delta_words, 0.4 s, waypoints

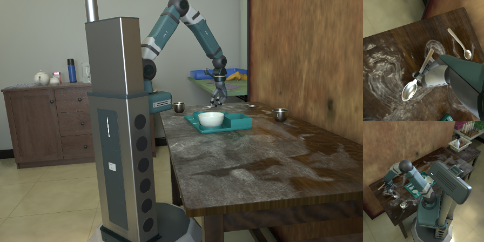R 159 295 1636, -54 80 -28, 71 60 37, 0, tips 40 50 119, 20 48 122, 5 41 64. Base. Camera 315, -1 22 98, 100 5 0

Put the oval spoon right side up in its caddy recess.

R up 18 tipaway 0t498502500i500497499m500500500 B500500500
